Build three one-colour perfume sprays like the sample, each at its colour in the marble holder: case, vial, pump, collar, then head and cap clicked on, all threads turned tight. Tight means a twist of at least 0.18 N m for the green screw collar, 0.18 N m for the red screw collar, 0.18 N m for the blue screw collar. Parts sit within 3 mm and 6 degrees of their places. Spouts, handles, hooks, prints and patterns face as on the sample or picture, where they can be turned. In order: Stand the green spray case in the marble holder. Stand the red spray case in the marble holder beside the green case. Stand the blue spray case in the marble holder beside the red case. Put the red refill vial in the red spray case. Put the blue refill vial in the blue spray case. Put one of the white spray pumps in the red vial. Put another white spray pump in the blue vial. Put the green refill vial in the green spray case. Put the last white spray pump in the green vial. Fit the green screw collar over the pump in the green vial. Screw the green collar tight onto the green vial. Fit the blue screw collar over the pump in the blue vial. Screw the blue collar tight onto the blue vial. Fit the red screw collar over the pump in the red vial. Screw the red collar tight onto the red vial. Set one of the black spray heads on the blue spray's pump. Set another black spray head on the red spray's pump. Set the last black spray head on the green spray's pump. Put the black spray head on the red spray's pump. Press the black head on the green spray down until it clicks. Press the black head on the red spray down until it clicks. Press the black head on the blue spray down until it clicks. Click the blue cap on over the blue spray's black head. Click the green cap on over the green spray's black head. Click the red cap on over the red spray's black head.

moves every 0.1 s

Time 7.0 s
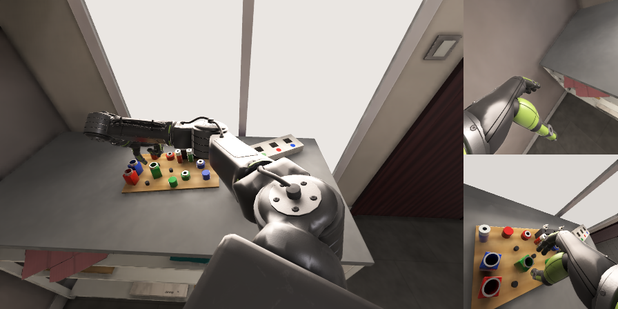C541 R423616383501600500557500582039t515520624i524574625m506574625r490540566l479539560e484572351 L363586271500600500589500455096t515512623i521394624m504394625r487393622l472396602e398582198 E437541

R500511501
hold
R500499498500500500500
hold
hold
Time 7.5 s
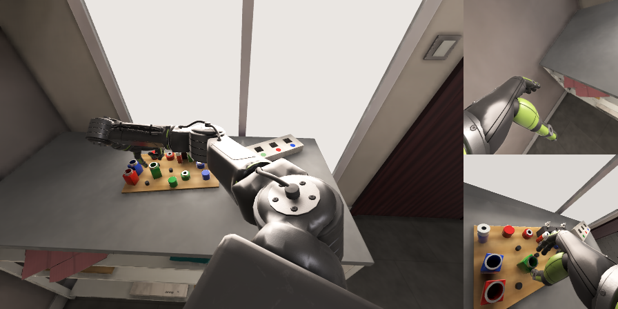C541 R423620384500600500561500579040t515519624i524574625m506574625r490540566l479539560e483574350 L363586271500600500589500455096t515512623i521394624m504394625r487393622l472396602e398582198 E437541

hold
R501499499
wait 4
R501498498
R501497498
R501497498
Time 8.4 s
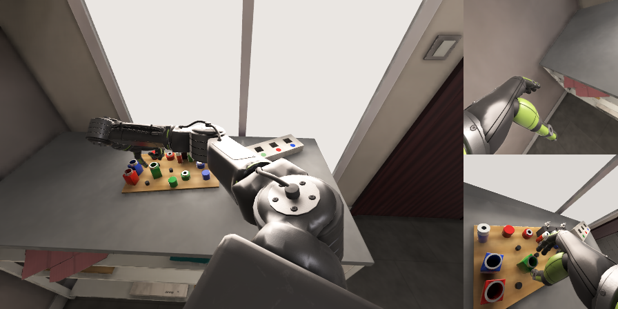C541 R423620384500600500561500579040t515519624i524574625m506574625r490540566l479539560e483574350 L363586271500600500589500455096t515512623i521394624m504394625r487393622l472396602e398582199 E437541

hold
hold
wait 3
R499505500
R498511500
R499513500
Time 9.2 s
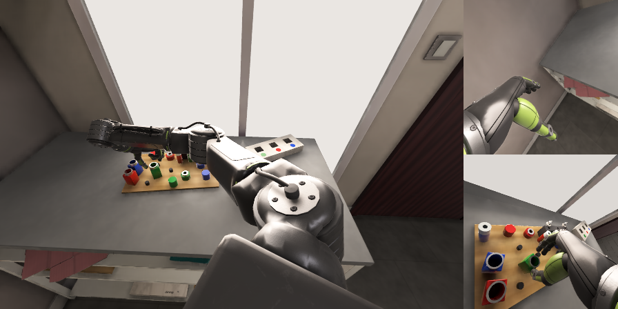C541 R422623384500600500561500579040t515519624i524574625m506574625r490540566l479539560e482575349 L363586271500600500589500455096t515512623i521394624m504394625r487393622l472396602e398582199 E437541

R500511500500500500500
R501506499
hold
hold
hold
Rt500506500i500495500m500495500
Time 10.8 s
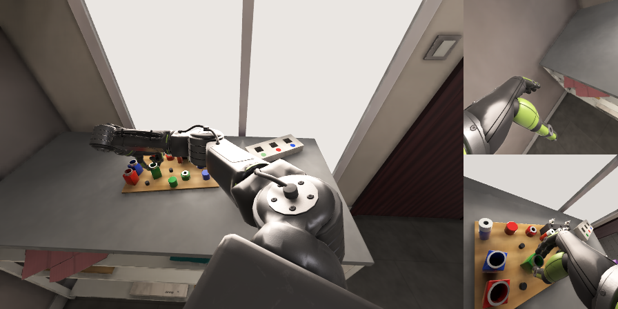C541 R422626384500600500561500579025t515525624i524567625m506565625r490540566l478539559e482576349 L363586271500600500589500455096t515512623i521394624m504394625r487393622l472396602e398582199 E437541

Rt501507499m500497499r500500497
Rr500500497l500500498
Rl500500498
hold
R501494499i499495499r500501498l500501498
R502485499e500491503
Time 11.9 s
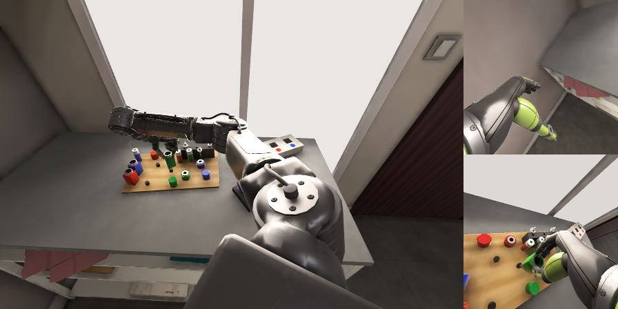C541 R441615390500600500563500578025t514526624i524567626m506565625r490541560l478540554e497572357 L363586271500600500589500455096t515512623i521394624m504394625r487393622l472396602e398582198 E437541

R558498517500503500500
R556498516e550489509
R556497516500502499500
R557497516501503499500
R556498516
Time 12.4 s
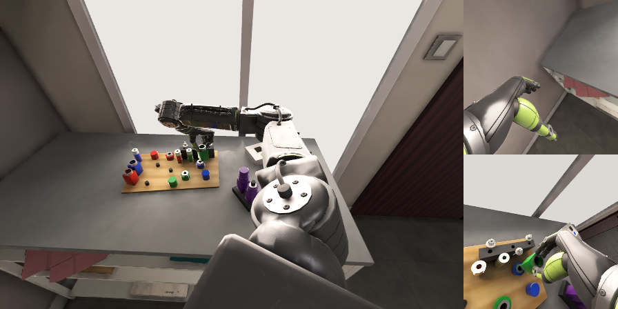C541 R469615399500600501566499575025t514526624i524567626m506565625r490541560l478540554e527567361 L362586271500600500589500455096t515512623i521394624m504394625r487393622l472396602e397582198 E437541

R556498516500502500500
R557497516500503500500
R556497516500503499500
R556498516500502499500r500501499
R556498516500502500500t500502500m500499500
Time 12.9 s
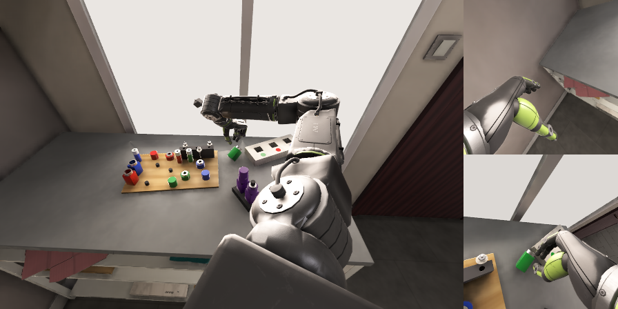C541 R499614409501600502569498572015t515532623i523563625m506562624r490541560l478540554e550555356 L362586271500600500589500455096t515512623i521394624m504394625r487393622l472396602e397582198 E437541

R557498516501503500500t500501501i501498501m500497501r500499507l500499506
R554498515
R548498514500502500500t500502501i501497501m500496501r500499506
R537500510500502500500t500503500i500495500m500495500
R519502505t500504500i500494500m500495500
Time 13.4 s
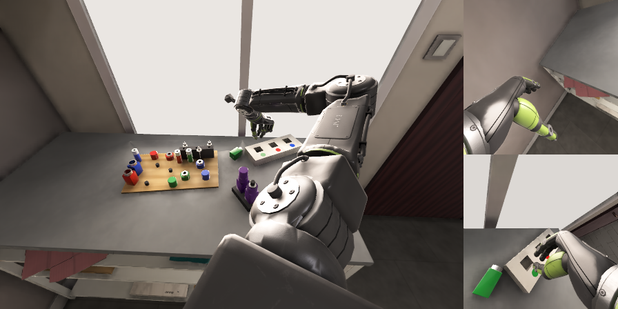C541 R527615418501600502572498569007t515535624i524559626m506557626r490540566l478539560e562544349 L362586271500600500589500455096t515512623i521394624m504394625r487393622l472396602e397582198 E437541

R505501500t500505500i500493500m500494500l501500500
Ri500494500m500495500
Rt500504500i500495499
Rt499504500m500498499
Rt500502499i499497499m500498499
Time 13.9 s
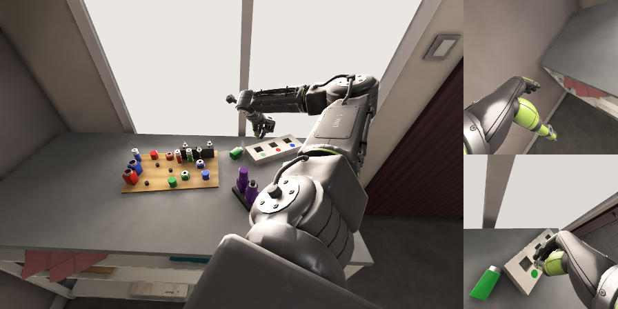C541 R527615418501600502572498569000t515540625i524551625m506551625r490540566l479539560e563543349 L362586271500600500589500455096t515512623i521394624m504394625r487393622l472396602e397582198 E437541

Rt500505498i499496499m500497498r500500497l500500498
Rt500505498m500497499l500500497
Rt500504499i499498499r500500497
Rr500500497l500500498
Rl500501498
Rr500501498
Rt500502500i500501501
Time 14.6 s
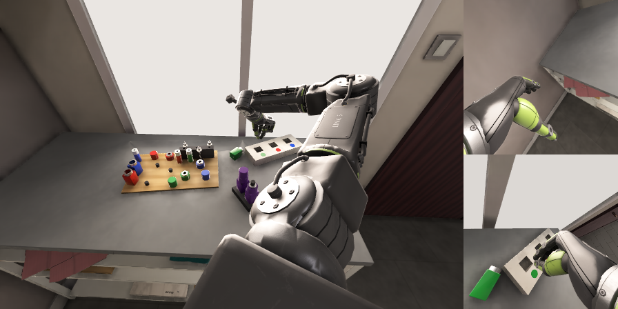C541 R527615418501600502572498569000t515541624i523550625m506550625r490541561l479540555e563543349 L362586271500600500589500455096t515512623i521394624m504394625r487393622l472396602e397582198 E437541

Rt500490502i502514504m499493493
Rt500475504i499532504m499487475r500500501l500500501
Rt499463502i494547499m500490459r500500502l500500502
Rt500457497i493540496m501500459r499501503l501498503
Ri493524495m501505476r499500503l501499503
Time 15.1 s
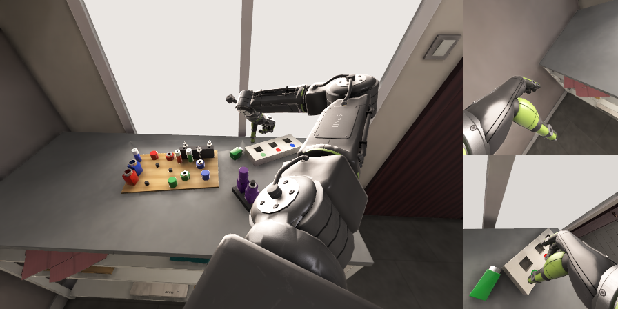C541 R527615418501600502572498569054t515500626i519599626m506540580r490541563l479539558e563543349 L362586271500600500589500455096t515512623i521394624m504394625r487393622l472396602e397582198 E437541

Rt501481496i496511497r500500502
Rm500502497r500500502l500500502
Rt500497499i499502499r500499501l500500501
R500497499500498500500t500512501i499488501r500499501
R498496499500494501500
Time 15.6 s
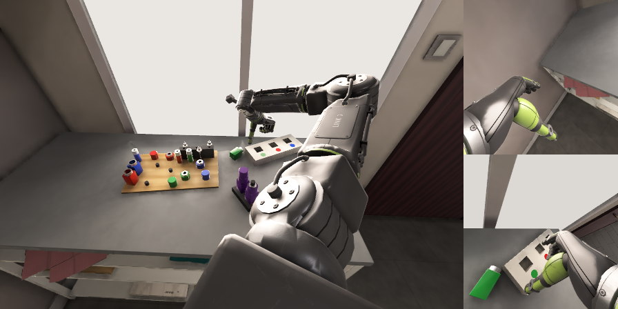C541 R527615418501600502570498571061t515494624i515597626m506543574r490540566l479539560e563543349 L362586271500600500589500455096t515512623i521394624m504394625r487393622l472396602e397582198 E437541

R495497498500489502500t500515501i500488501
R492500498500483502500t500511500i500490500
R490504498500478502500t500512500i500489500
R489505498499476503500t500512500i500490500
R488505498499474503500t500505500i500496500
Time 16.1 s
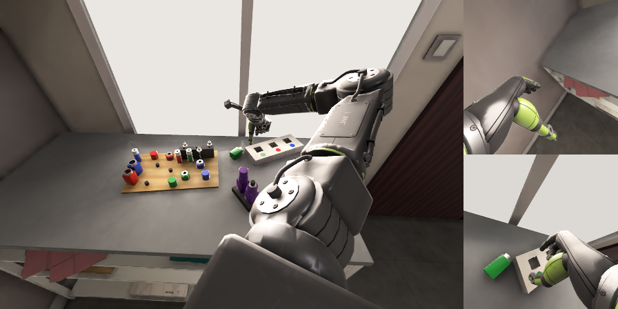C541 R521617418496600500539501592034t515513625i515581626m506543574r490540566l479539560e566539346 L362586271500600500589500455096t515512623i521394624m504394625r487393622l472396602e397582198 E437541

R488505499500474504500t500504500i500497500m500500499r500500499l500500499
R487505499500474504500i500496500m500501500r500500501l501500500
R488505499500474503500t500502500r500500501l501500500
R488505499499474503500i500496499r500500501
R488506498499474504500t500506499i500493499m500500497r500500497l500500498
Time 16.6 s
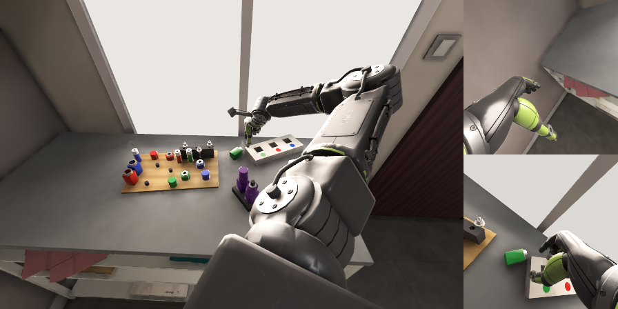C541 R514620418491599496490503599029t515515625i515576625m506544574r490540566l479539560e568537344 L362586271500600500589500455096t515512623i521394624m504394625r487393622l472396602e397582198 E437541

R487506499500474504500t500501500i499500500m500499500r500500499l499500500
R488505499500475503500i500502500
R489504500500475503500m500500502r500500501l500500501e500518504
R488505500500474503500r500500501e500524504
R487506499500474503500
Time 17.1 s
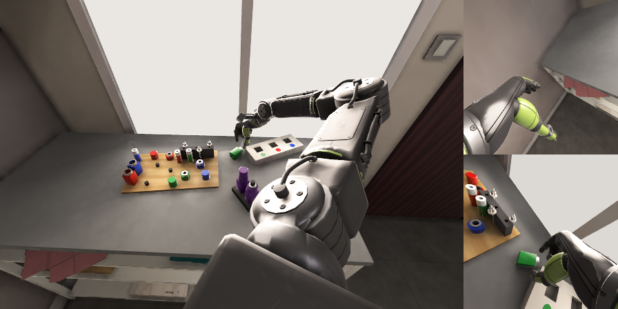C541 R507624418488599490445502583028t515517625i515577625m506544575r490540566l478539559e567544346 L362586271500600500589500455096t515512623i521394624m504394625r487393622l472396602e397582198 E437541

R488508498500477502500
R490509499500481502500
R494513499500489502500
R498512498501495501500
hold
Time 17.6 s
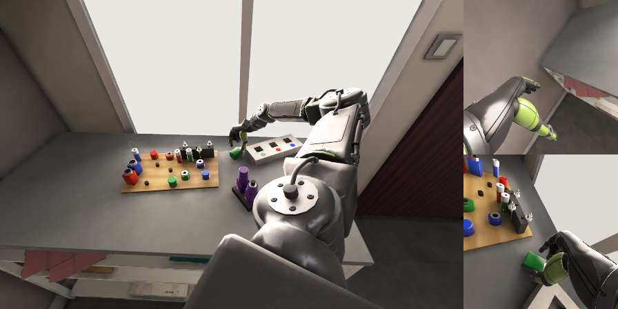C541 R504631417488598487426500568028t515517625i515577625m506544575r490540566l479539559e563551349 L362586271500600500589500455096t515512623i521394624m504394625r487393622l472396602e397582198 E437541

R501500499
hold
hold
hold
R500498498
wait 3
R501504499
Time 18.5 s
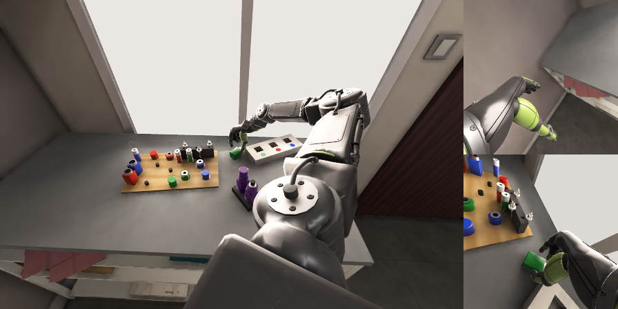C541 R504631418488599487426500568028t515517625i515577625m506544575r490540566l479539559e562551350 L362586271500600500589500455096t515512623i521394624m504394625r487393622l472396602e397582198 E437541

R501509499
R501511499
R501511499500501500500
R501510499
R500507498
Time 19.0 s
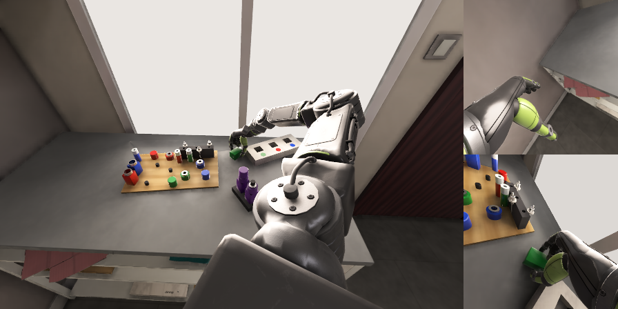C541 R504637418488598487427500568028t515517625i515577625m506544575r490540566l479539559e560553351 L362586271500600500589500455096t515512623i521394624m504394625r487393622l472396602e397582198 E437541

R500503498
hold
R500498499
hold
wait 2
Rt500506500i500496500
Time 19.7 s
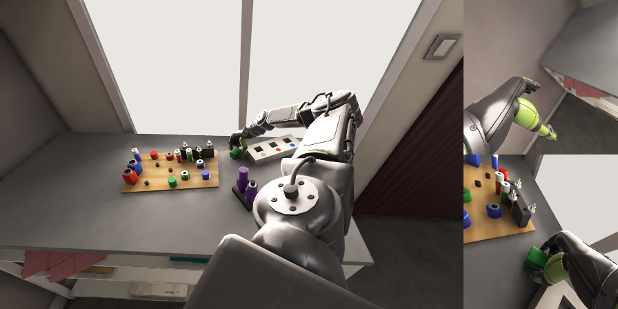C541 R504638418488598487427500568028t515517625i515577625m506544575r490540566l479539559e559553351 L362586271500600500589500455096t515512623i521394624m504394625r487393622l472396602e397582198 E437541

hold
Ri500496500
Rt500505500i500496500
Rt500505500i500496500
Rt500505500i500496500
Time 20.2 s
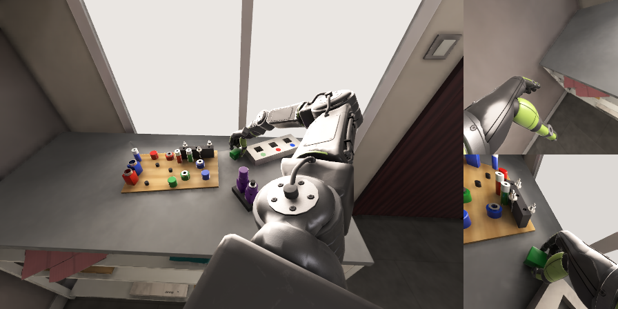C541 R504638418488598487427500568018t515524625i516571625m506544575r490540566l479539559e559553351 L362586271500600500589500455096t515512623i521394624m504394625r487393622l472396602e397582198 E437541

Rt500501500i499500500
Rt500504499i500496499m500500499r500500499l500500499
Rt500505498i500494499m500500497r500500497l501500497
Rt500506498i501493499
Rm500500497r500500497
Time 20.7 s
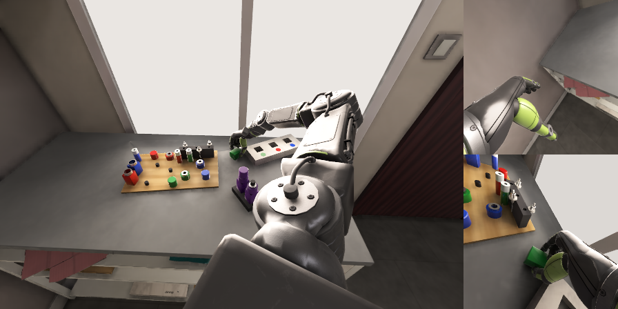C541 R504638418488598487427500568017t515525624i515570625m506544572r490540563l479539557e559553351 L362586271500600500589500455096t515512623i521394624m504394625r487393622l472396602e397582198 E437541

Rt500506499m500500497r500500497l500500498
Rm500500497
Rm500500497r500501498l500501498
hold
R500494498m500500498r500501499l500501499
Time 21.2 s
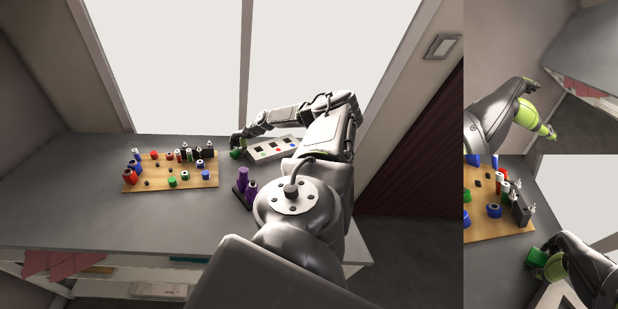C541 R504638418488598487427500568017t515525624i515570625m506544568r490541560l479540554e559553351 L362586271500600500589500455096t515512623i521394624m504394625r487393622l472396602e397582198 E437541

R500487498500502500500
R500487497500507500500r500501499l500501499
R500493495500513500500
R500496494500517500500
R499497494500518500500
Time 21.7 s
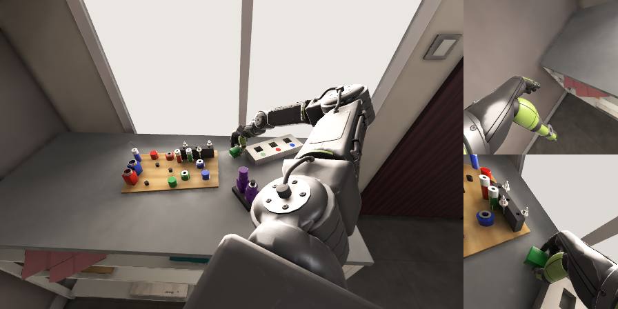C541 R504634416486599490443500582016t515525624i515570625m506544567r490541559l478541553e563549349 L362586271500600500589500455096t515512623i521394624m504394625r487393622l472396602e397582198 E437541

R499498494500517500500
R499498494500516500500
R499498494500516501500
R499498494500517501500
R499498494500518500500
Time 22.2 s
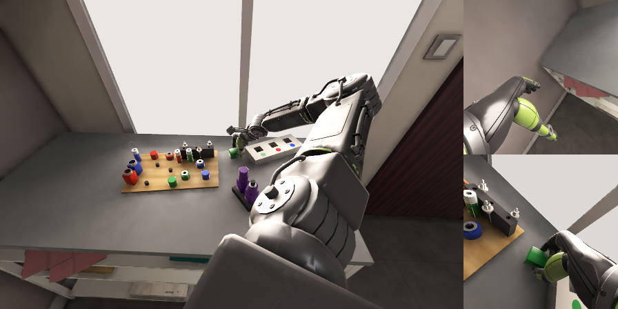C541 R503634414483598495471500596016t515525624i515570625m506544567r490541559l478541553e563543349 L362586271500600500589500455096t515512623i521394624m504394625r487393622l472396602e397582198 E437541

R499498495500519500500
R499498495500519500500
R500498494500519500500
R500498494501519500500
R499499494500519500500
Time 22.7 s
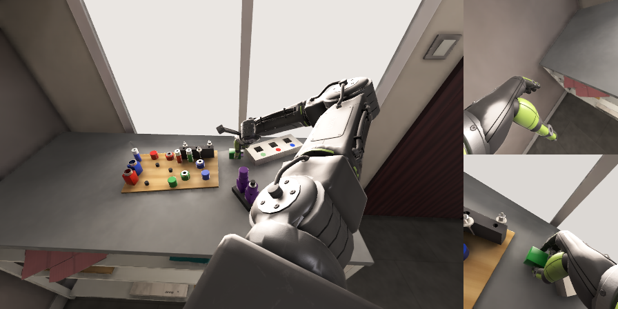C541 R503634412483598501507500600016t515525624i515570625m506544567r490541559l478541553e563545349 L362586271500600500589500455096t515512623i521394624m504394625r487393622l472396602e397582198 E437541

R499499494500519500500
R499498494500519500500
R499498494500518500500
R499499494500518500500
R499499494500519499500
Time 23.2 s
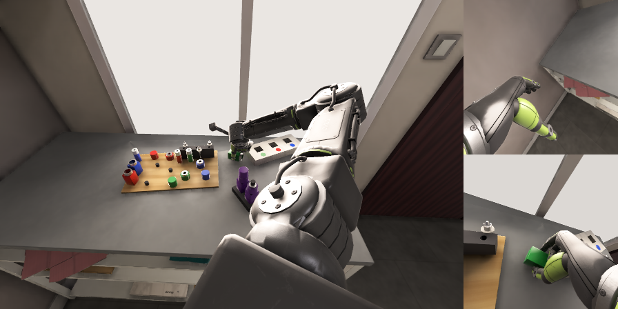C541 R502634409484598507541500591016t515525624i515570625m506544567r490541559l478541553e560549351 L362586271500600500589500455096t515512623i521394624m504394625r487393622l472396602e397582198 E437541

R499499494500519499500
R499498495500519500500
R500498495500519500500
R499498494500518500500
R499499495500517500500
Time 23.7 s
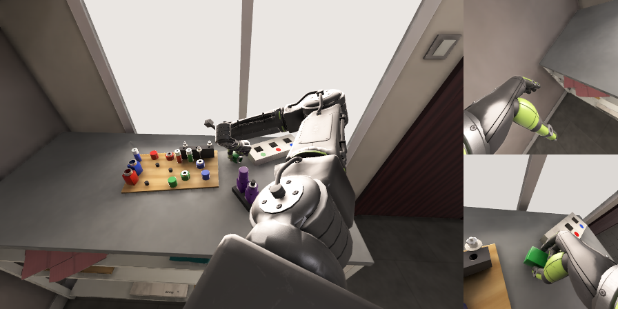C541 R502634407487598512571501570016t515525624i515570625m506544567r490541559l478541553e554554354 L362586271500600500589500455096t515512623i521394624m504394625r487393622l472396602e397582198 E437541

R500500496500516499500
R500505496500511499500t502506499
R500510498
R500508498500501500500
hold
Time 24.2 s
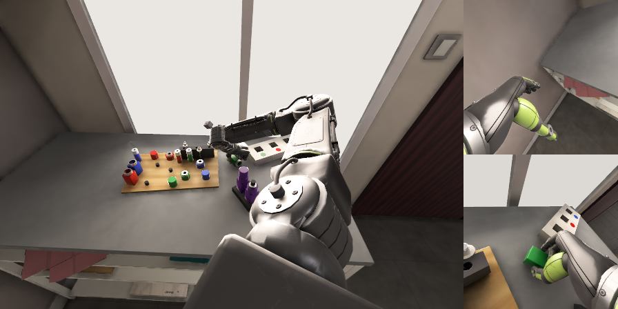C541 R502638406490599514580500560016t516525624i515570625m506544567r490541559l478541553e550557356 L362586271500600500589500455096t515512623i521394624m504394625r487393622l472396602e397582198 E437541

R501499499
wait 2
Rt499506499i500494499
Rt500503499i500496499
Rt500501500i500499500
R500498498500499500500t501498500i501502500
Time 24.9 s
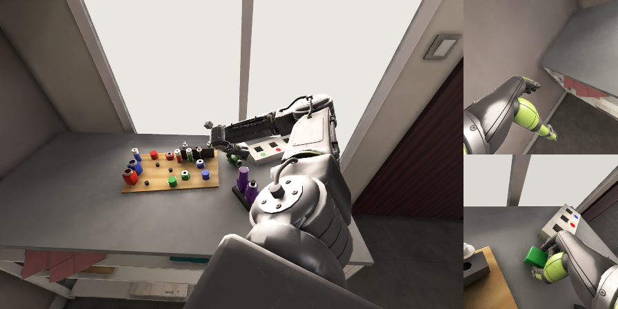C541 R502638406490599514580500560017t516525624i515570625m506544567r490541559l478541553e550557356 L362586271500600500589500455096t515512623i521394624m504394625r487393622l472396602e397582198 E437541

Rt501496500i501504500
R500499499501499500500t500493500i500506500m500500501r500500501l500500501
R500499499501498500500t499493500m500500504r500500502l500498503
R501496499500499500500m500500506
R501488499t499498500r500500502l500499504
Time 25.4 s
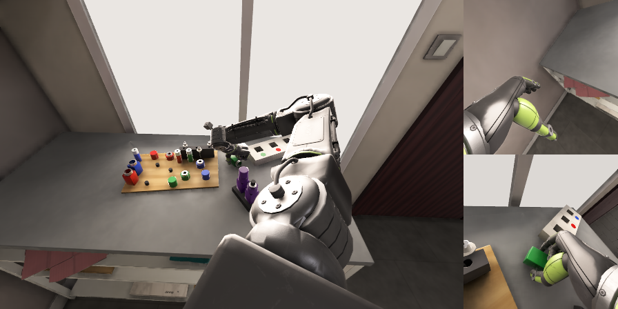C541 R502638406490599514578500562028t516517624i515577625m506544570r490541561l478539556e550557356 L362586271500600500589500455096t515512623i521394624m504394625r487393622l472396602e397582198 E437541

R500482499500502500500m500500503r500500502l501499502
R500481499m500500502l501500502
R500485499500501501500r500500502l501500502
R500492499
Rr499500502l500500501
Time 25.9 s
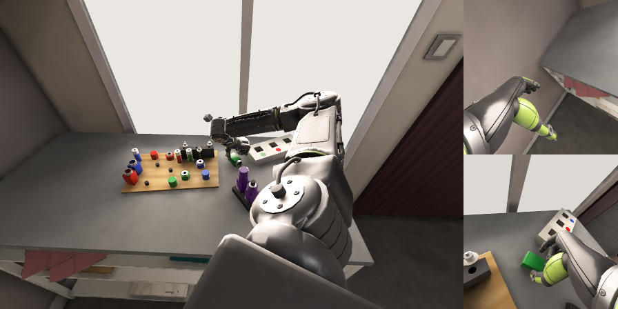C541 R502631406489598514580501560028t515517624i515577625m506544574r490541564l479539559e552555355 L362586271500600500589500455096t515512623i521394624m504394625r487393622l472396602e397582198 E437541

hold
Rr500499501
Rr500499501
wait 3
R501491499500497499500
R501485499499493498500
R500488499499487498500
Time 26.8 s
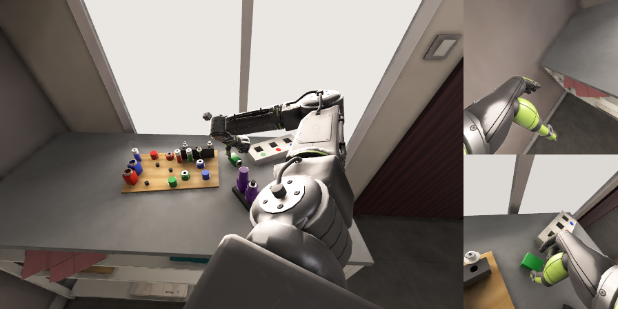C541 R502628406490599512577500564028t515517624i515577625m506544574r490540566l479539560e553554355 L362586271500600500589500455096t515512623i521394624m504394625r487393622l472396602e397582198 E437541

R500495498498482497500
R501499498497478497500
R501499499497477497500
R500498499498478497500
R500498498498478497500
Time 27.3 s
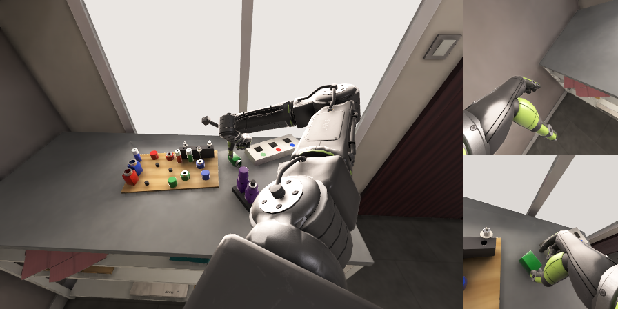C541 R502627406492600504545500589028t515517624i515577625m506544574r490540566l479539560e559549352 L362586271500600500589500455096t515512623i521394624m504394625r487393622l472396602e397582198 E437541

R500498498497478496500
R500498499497477496500e510496494
R500499499498477497500
R501498499498478497500
R501499498497478497500
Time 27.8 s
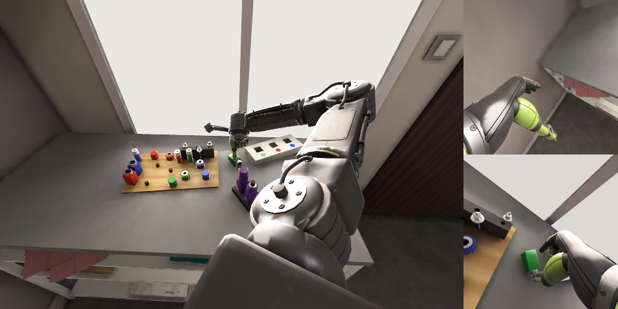C541 R502627405499600498508502600028t515517624i515577625m506544574r490540566l479539560e564546349 L362586271500600500589500455096t515512623i521394624m504394625r487393622l472396602e397583198 E437541

R500498499497477497500
R499498499498477497500
R500498499498477497500
R501498499498478496500
R500498498498477496500
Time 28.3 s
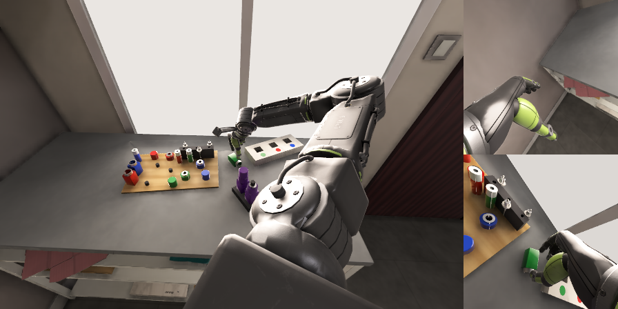C541 R502627405508599494462509592028t515517624i515577625m506544574r490540566l479539560e565543347 L362586271500600500589500455096t515512623i521394624m504394625r487393622l472396602e397582198 E437541

R500499498497477497500
R500499498497477497500
R500498498498477496500
R500498498498477496500
R500499498498477496500
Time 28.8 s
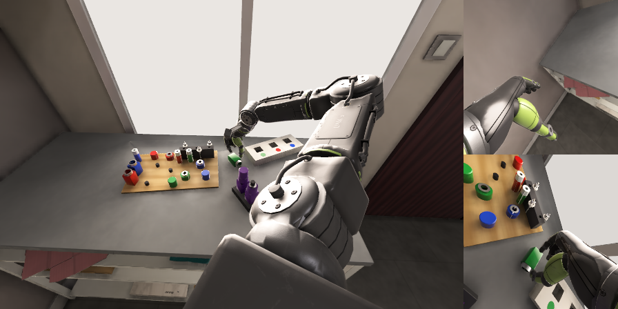C541 R502627405518598495428517567028t515517624i515577625m506544574r490540566l479539560e565543348 L362586271500600500589500455096t515512623i521394624m504394625r487393622l472396602e397582198 E437541

R500499498498477496500
R500498498497477496500
R500498498497477497500
R500499498498477497500
R501499498498477496500
